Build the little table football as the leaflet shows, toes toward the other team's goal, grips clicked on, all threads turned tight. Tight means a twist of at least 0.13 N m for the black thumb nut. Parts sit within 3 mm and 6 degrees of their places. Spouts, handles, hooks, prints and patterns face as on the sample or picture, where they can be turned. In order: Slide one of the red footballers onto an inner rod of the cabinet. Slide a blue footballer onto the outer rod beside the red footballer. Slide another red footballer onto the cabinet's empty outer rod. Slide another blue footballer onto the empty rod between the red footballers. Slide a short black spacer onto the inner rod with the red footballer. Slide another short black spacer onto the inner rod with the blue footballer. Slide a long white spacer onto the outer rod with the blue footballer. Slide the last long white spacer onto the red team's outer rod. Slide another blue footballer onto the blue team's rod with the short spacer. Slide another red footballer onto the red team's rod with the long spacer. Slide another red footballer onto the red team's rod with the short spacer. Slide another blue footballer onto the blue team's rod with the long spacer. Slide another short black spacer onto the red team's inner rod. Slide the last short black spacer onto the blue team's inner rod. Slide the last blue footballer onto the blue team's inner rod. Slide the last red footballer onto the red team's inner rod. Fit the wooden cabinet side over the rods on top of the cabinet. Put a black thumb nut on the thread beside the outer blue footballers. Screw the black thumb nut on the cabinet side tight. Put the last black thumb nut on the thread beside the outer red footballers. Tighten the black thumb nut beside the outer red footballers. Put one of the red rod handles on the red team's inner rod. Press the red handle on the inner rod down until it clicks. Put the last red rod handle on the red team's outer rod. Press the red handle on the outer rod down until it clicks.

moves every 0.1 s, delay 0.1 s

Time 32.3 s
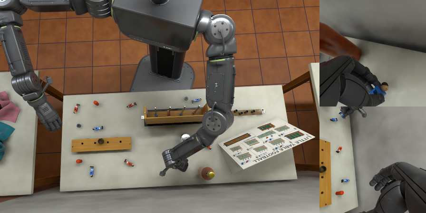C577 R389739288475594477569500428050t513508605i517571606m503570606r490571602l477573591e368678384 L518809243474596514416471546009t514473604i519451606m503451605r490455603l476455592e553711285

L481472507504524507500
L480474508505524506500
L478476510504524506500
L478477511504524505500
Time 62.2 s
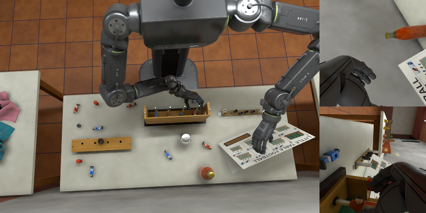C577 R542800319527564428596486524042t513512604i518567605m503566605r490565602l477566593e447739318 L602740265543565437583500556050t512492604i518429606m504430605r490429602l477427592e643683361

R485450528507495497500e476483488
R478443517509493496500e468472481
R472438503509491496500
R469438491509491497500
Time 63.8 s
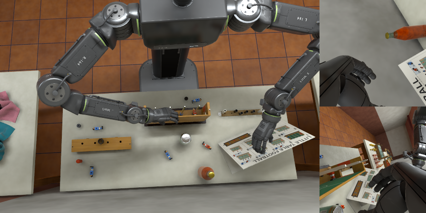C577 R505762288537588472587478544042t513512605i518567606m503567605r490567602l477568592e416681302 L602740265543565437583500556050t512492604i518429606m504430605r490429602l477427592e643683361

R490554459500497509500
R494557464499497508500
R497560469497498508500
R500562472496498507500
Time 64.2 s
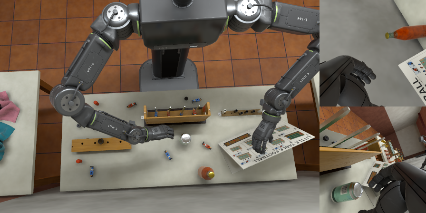C577 R502780274529592474587486548042t513512605i518567606m503567605r490567602l477568592e426691296 L602740265543565437583500556050t512492604i518429606m504430605r490429602l477427592e643683361

R503564475494499507500
R505563477493500506500
R506553482493501505500
R505541488493501504500
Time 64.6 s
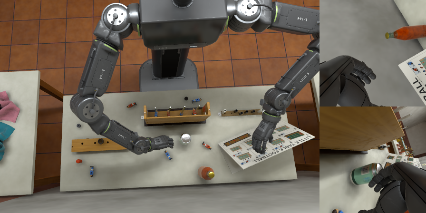C577 R503798265524593471587494550042t513512605i518567606m503567605r490567602l477568592e435702295 L602740265543565437583500556050t512492604i518429606m504430605r490429602l477427592e643683361

R503524494
hold
R500503499
hold
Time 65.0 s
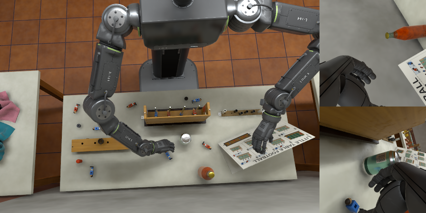C577 R504809262520592465587499549042t513512605i518567606m503567605r490567602l477568592e442711296 L602740265543565437583500556050t512492604i518429606m504430605r490429602l477427592e643683361

hold
hold
hold
R502509498t500503500i500497500m500497500r500497500l500497500
R504518494t500506500i500495500m500495500r500495500l500495500
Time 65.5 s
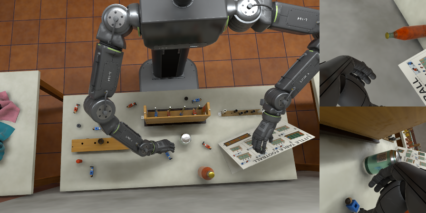C577 R504809262520591465587500549042t513512605i518566606m503567605r490567602l477568592e442711296 L602740265543565437583500556050t512492604i518429606m504430605r490429602l477427592e643683361

R506527491i500494500
R506528489499501500500t500505500i500494500m500495500r500495500l500495500
R506526491t500505500i500494500m500495500r500495500l500495500
R504520493i500494500m500495500r500495500l500495500
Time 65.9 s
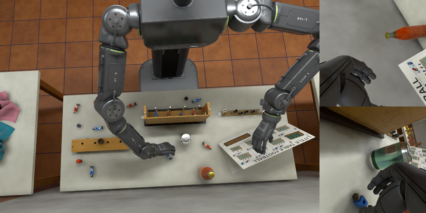C577 R506817258520591465587500549030t513518605i518559606m503561605r490561602l477562592e449719299 L602740265543565437583500556050t512492604i518429606m504430605r490429602l477427592e643683361

R502512497t500504500i500494500m500495500r500495500l500495500
Rt500505500i500494500m500495500r500495500l500495500
Rt500505500i500494500m500495500r500495500l500495500
Rt500505500i500494500m500495500r500495500l500495500
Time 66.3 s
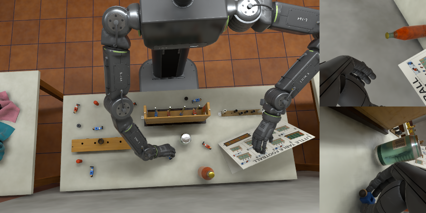C577 R507822257520591464587500549016t513524605i518551606m503553605r490554602l477555592e457725302 L602740265543565437583500556050t512492604i518429606m504430605r490429602l477427592e643683361

Rt500505500i500494500m500495500r500495500l500495500
Rt500501499i500498499m500495500r500495500l500495500
Rt500500499m500497500r500495500l500495500
Rt501510497i499494498m500499499r500493500l500494500
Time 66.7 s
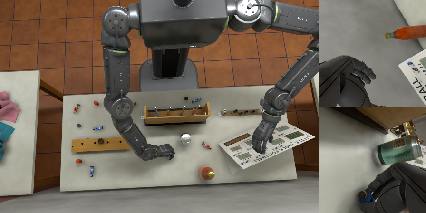C577 R507822257520591464587500549012t513524605i518549605m503549606r490548602l477549592e457725302 L602740265543565437583500556050t512492604i518429606m504430605r490429602l477427592e643683361

Rt502518495i499490497m500499498
Rt502523492i499488496m500497498
Rt502521493i499487495m500495498
Rt502519493
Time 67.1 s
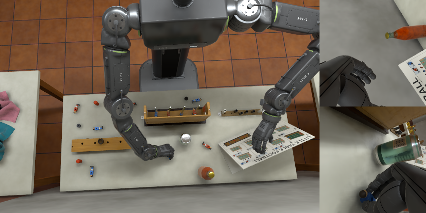C577 R507822257520591464587500549009t512528604i518549606m503551605r490543602l477545592e457725302 L602740265543565437583500556050t512492604i518429606m504430605r490429602l477427592e643683361

R500496500m501493497
R500491500
R497480501498499497500
R493465504494498493500
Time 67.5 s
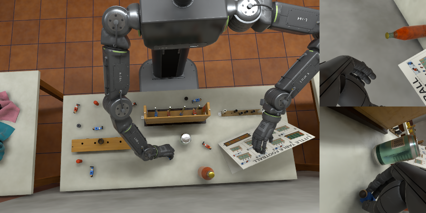C577 R507819257520591464587500549009t512528604i518549606m504551605r490542602l477545592e454723301 L602740265543565437583500556050t512492604i518429606m504430605r490429602l477427592e643683361

R487453506489499488500
R482448510486501485500
R480446515485505485500
R480444520485508487500
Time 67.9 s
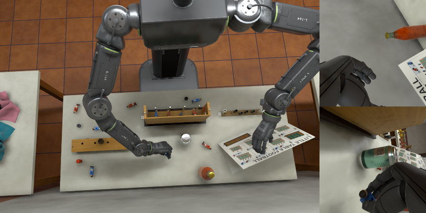C577 R504806258531583454587495549009t512528604i518549606m504551605r490542602l477545592e438716301 L602740264543565437583500556050t512492604i518429606m504430605r490429602l477427592e643683361

R487442524488511490500
R498441527492513494500
R510441528497514498500
R520442527501514501500
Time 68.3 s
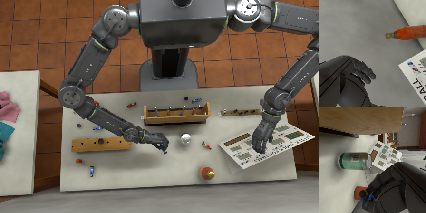C577 R501784267530573439593492536009t512528604i518549606m504551605r490542602l477545592e414708311 L601739265543565437583500556050t512492604i518429606m504430605r490429602l477427592e643683361

R528444526506513503500
R532445524510512505500
R533449522514510507500
R532454519517508509500
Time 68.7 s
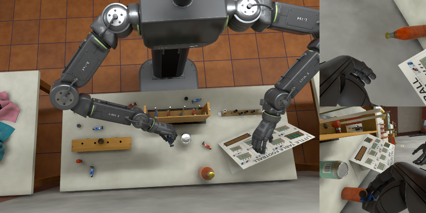C577 R510766274518580442597494522009t512528604i518549606m504551605r490542602l477545592e417694303 L602740265543565437583500556050t512492604i518429606m504430605r490429602l477427592e643683361

R525465514517505510500t503518494i499486495
R517477509514504509500
R508488504510502506500
hold
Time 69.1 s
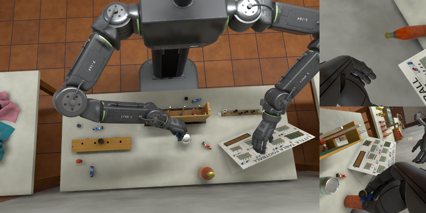C577 R517758278507589455599500516009t513527604i519548606m504550605r490542602l477545592e427679295 L602740264543565437583500556050t512492604i518429606m504430605r490429602l477427592e643683361

R500498501502500501500
R499499501
Rt504519493
hold
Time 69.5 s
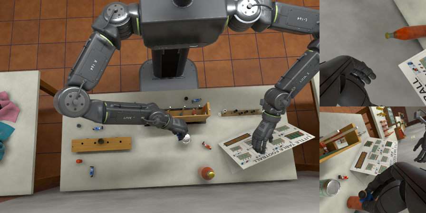C577 R517757278506590458599501516009t512527605i519548606m504550605r490542602l477545592e430675293 L602740265543565437583500556050t512492604i518429606m504430605r490429602l477427592e643683361

B499500500
B492504499
B478510498
B464516497
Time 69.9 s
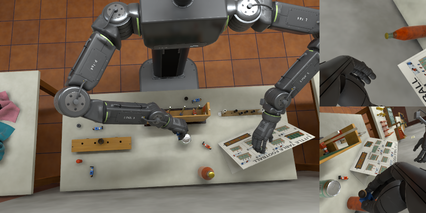C577 R518758281506591458599501516009t513527605i519548606m504550605r490542602l477545592e431675297 L602740267543565437583499556050t512492604i518429606m504430605r490429602l477427592e645683364

B453520497
B449522496
B452521496
B461518497
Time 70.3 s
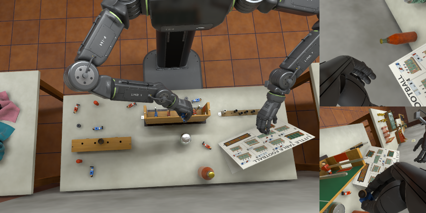C577 R524756301505590457599501515009t513527605i519548606m504550605r490542602l477545592e436675313 L608739286542564436583500555050t512492604i518429606m504430605r490429602l477427592e650683379

B474512498
hold
hold
hold
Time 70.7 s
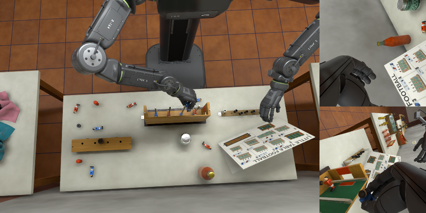C577 R527757310505590457599502514009t513527605i519548606m504550605r490542602l477545592e440675326 L611739295542564436584500555050t512492604i518429606m504430605r490429602l477427592e654683389

hold
hold
hold
hold
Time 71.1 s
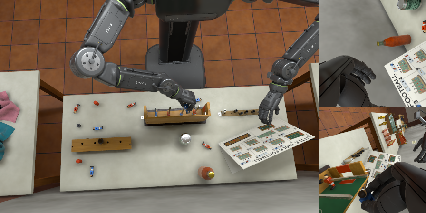C577 R527757309505590458599501514009t513527605i519548606m504550605r490542602l477545592e440675325 L611739294542565436584500555050t512492604i518429606m504430605r490429602l477427592e654683389

hold
hold
hold
hold
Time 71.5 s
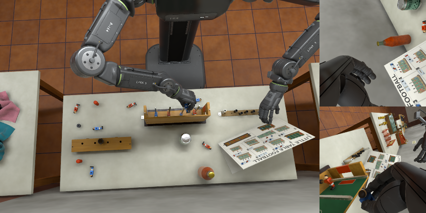C577 R527757309505590458599501514009t513527605i519548606m504550605r490542602l477545592e440675325 L611740294542565436584500555050t512492604i518429606m504430605r490429602l477427592e654683389

R499500502
R496507505502503497500
R493513508504505495500
R493512508
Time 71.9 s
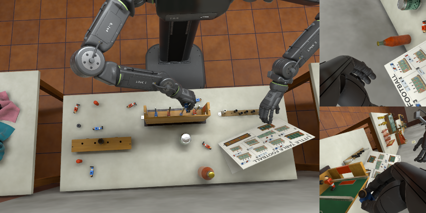C577 R526759310506591459599499512009t513527605i519548606m504550605r490542602l477545592e438678326 L611740294542565436584500555050t512492604i518429606m504430605r490429602l477427592e654683389

hold
hold
hold
R499500501
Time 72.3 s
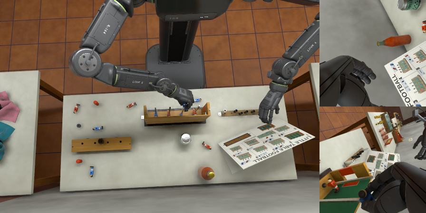C577 R525761311507592461599497510009t513527605i519548606m504550605r490542602l477545592e436681327 L611740294542565436584500555050t512492604i518429606m504430605r490429602l477427592e654683389

hold
R499501500500501499500
R501501499500501498500
R502503497501502497500
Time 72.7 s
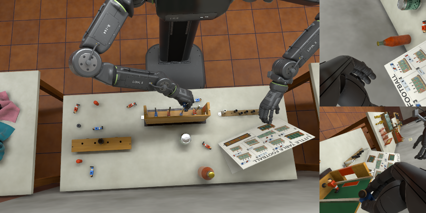C577 R525761311508592461599496509009t513527605i519548606m504550605r490542602l477545592e436682328 L611740294542565436584500555050t512492604i518429606m504430605r490429602l477427592e654683389

R503503497501502496500i497486494
R502504498
R500505500
R499505501
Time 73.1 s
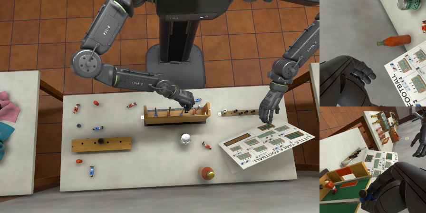C577 R526762310510592461599493508009t514527605i516549606m504549605r490542602l477545592e435685328 L611740294542565436584500555050t512492604i518429606m504430605r490429602l477427592e654683389

R499505501
R499505501
R500505501t501519493m500496498
R500505501
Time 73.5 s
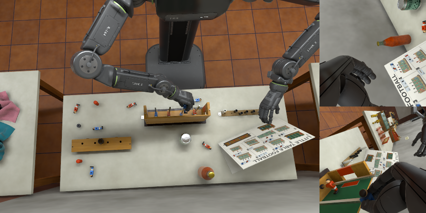C577 R526764310510592461599492508009t514527605i516549606m504548605r490542602l477545592e435687328 L611740294542565436584500555050t512492604i518429606m504430605r490429602l477427592e654683389

R500504501
hold
hold
hold
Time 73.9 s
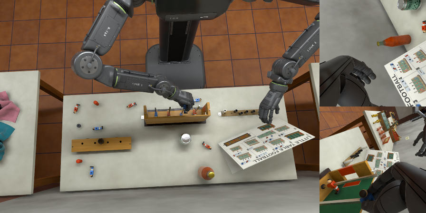C577 R526765310510592461599492508009t513527605i516548606m503549605r490542602l477545592e435688328 L611740294542565436584500555050t512492604i518429606m504430605r490429602l477427592e654683389

R500507501494500500500
R500513502488501501500t500516494i501487495
R500518503482502502500t500515495i501488495m500497498
R500518503478502502500t499514496i501489496m500497499
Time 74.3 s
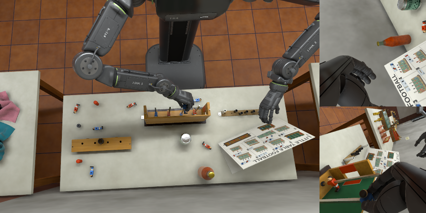C577 R526768310509589455599494508009t513527605i517548606m503549605r490542602l477545592e434692329 L611740294542565436584500555050t512492604i518429606m504430605r490429602l477427592e654683389

R499517504476502502500t500513496i500490496
R499518503475502501500t500512497m500497499
R499523503478502501500i499491497e503541519
R499531502481502501500e507539518
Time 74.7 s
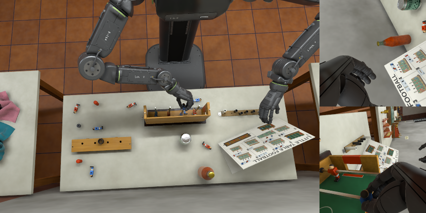C577 R526773311506574433600498507010t513526605i518548606m503550605r490542602l477545592e433707335 L611739294542565436584500555050t512492604i518429606m504430605r490429602l477427592e654683389

R500541501t500511497e510536516
R500549501e512535516
R500554501498500500500e514533516
R499555501i499492497e516531516
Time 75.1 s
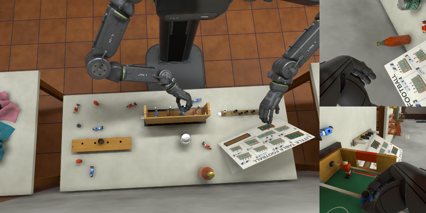C577 R526789310504565424600499505010t512526605i518548606m503549605r490542602l477545592e437722342 L611740294542565436584500555050t512492604i518429606m504430605r490429602l477427592e654683389

R500553501e517529516
R500549501m500498499e517527516
R499537501e514521513
R499524501e509513508
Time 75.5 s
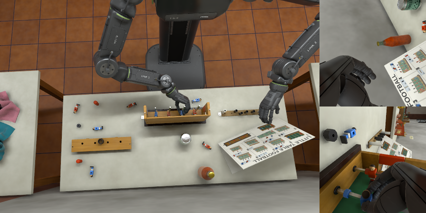C577 R526806311504564424600499505010t512526605i518548606m503549605r490542602l477545592e442731348 L611740294542565436584500555050t512492604i518429606m504430605r490429602l477427592e654683389

hold
hold
hold
hold
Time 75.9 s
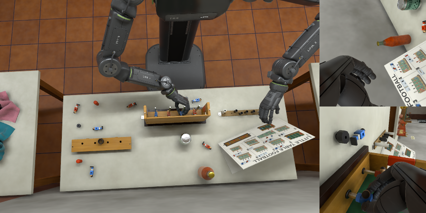C577 R526808311504564424600499505010t512526605i518548606m503549605r490542602l477545592e443733349 L611740294542565436584500555050t512492604i518429606m504430605r490429602l477427592e654683389

R499500500501500500500t500506499i500496499m500499500 L498511504501498501500t500499500i500501500m500501500r500504500l500504500
R500500500502500500500t500499500i500499500m500499500 L498524509503496502500t500494500i500502500
Ri500501500m500501500r500501500l500501500 L496541515505494504500t500497500m500502500r500502500l500500499
Rt500498500i500501500m500502500r500502500l500502500 L494552519507493506500t500498500m500501500r500501500l500501500
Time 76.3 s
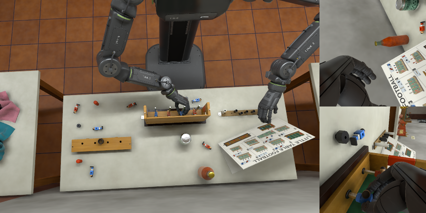C577 R527808311504565424600499505012t512525605i518549606m503549605r490542602l477545592e443732348 L611744295542566438582500557046t512489604i518431606m504430605r490432602l477431592e654684389

Rt500498500i500502500m500503500r500503500l500503500 L493560523508493507500t501494500i500504500m500503500
R499498502t500498500i500503500m500503500r500504500l500504500 L491563525509493508500t500499500i500501500m500501500l500501500
R499495507t500494499i500510499m500508500r500510500l499511500 L491563526510493508500t500495500i500503500m500502500
R498491513500499500500t501490499i500515499m500513500r500519500l499517500 L490563526511493509500t500502500i500501500
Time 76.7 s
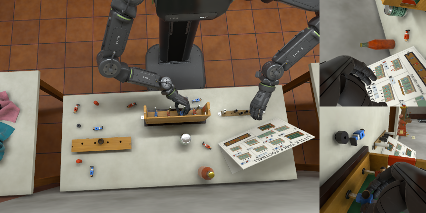C577 R527808311504566425600499505019t512521605i518553606m503554605r490548602l477550592e443732348 L608767304541576450577501564040t513486605i518433606m504432605r490432602l477431592e652691384

R498485521t501486499i500518499m500517500r500522500l499518501 L490563525512493510500e490525483
R497480527l499516500 L490563525512493511500i500499500e489526484
R496472532501500499500t500494500r500509500l501509499 L490563523513493512500e488527484
R493464532503501498500l501505499 L491562521513493512500e487529487
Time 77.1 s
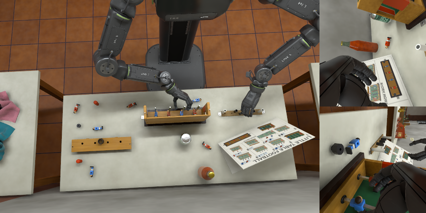C577 R526804317505566425600499506048t513509604i518570605m503570605r490568602l476570593e440731349 L606786311536585462572501570041t513487604i518434606m504433605r490432602l477431592e650697380

R486452525507502497500 L494552515512494511500e488525489
R480443514510504497500 L497539509509496509500e490519491
R473439502512505497500 L499522504506497506500e493511493
R468439493511507497500 Le497505497
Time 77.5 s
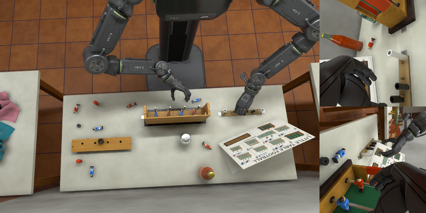C577 R520786325504573432600496502051t512508604i518571605m503571605r490571603l477573592e428720348 L604804316526594476567500574042t513487604i518433606m504433605r490432602l477431592e646706376

R464442486510508497500 L500502501
R461444482509509497500
R458448478508509497500
R456451475507509497500
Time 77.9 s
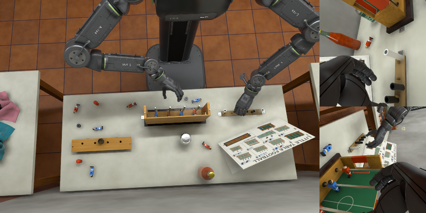C577 R510770321501579439600493494051t512508604i518571605m503571605r490571603l477573592e419708348 L604804316525594477566500575042t513487604i518433606m504433605r490432602l477431592e645707376

R454456472506510498500e469451523
R452459470505510499500e473454526
R450462469504511499500e477458528
R449465468503511499500e480467531
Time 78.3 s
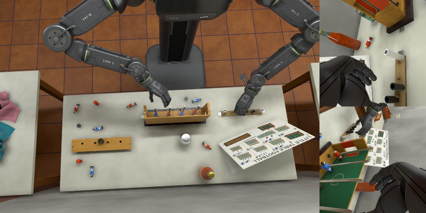C577 R492754310496584446598492481051t512508604i518571605m503571605r490571603l477573592e406688358 L604804316525594477566500575042t513487604i518433606m504433605r490432602l477431592e645707376

R448469467502511500500e483474530
R447473467502511501500e486479527
R445476466502511501500
R444479466501511502500
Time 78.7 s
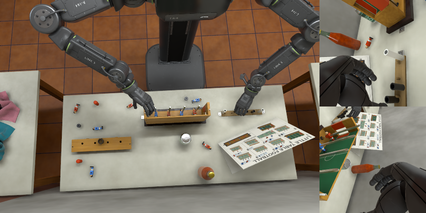C577 R477745301490585448595493471051t512508604i518571605m503571605r490571603l477573592e402681366 L604804316525594477566500575042t513487604i518433606m504433605r490432602l477431592e645707376

R443483466500511503500
R445487468499511505500
R454492474498510506500
R467495481497507507500
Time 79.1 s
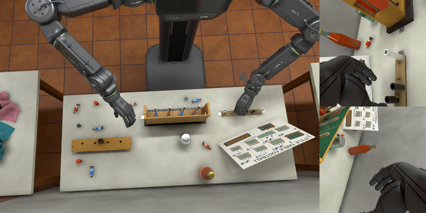C577 R456740288480584450591497458051t512508604i518571605m503571605r490571603l477573592e399678373 L603804316525594477566500575042t513487604i518433606m504433605r490432602l477431592e645707376

R481498490497504505500
hold
hold
R500499501
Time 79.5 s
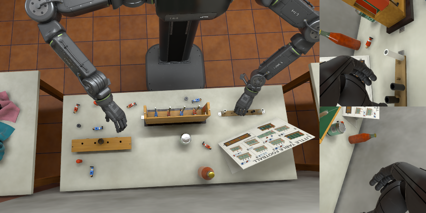C577 R451739285475582449589499455051t512508604i518571605m503571605r490571603l477573592e399678373 L604804316525594477566500575042t513487604i518433606m504433605r490432602l477431592e645707376

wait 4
R501499501 L501500500
hold
hold
R501500501
hold
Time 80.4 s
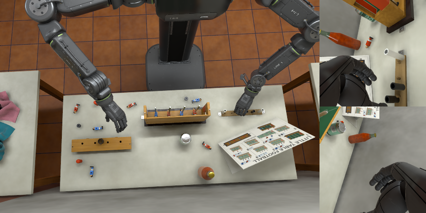C577 R452739285475582449589500455051t512508604i518571605m503571605r490571603l477573592e399678373 L604804316525594477566500575042t513487604i518433606m504433605r490432602l477431592e645707376

hold
hold
R500499501 L504508497t500495500i500505500m500505500r500505500l500505500
L507518493500501500500
